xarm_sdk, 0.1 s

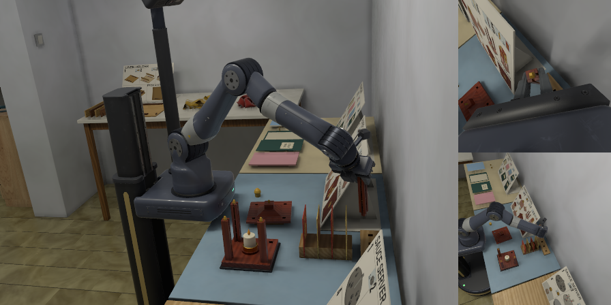R 641 -93 205, 26 63 -73, 93 -37 1, 20. Base. Camera 695 -1394 777, -31 89 -34, 95 30 -10
arm.set_servo_cartesian([640.8, -93.2, 205.3, 178.9, -43.3, 69.0])
arm.set_gripper_position(151)
base.move(0.0, 0.0, 0.0)

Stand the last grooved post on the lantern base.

arm.set_servo_cartesian([629.4, -94.8, 223.2, 177.2, -45.0, 61.7])
arm.set_gripper_position(3)
base.move(-0.2, 0.0, 0.0)
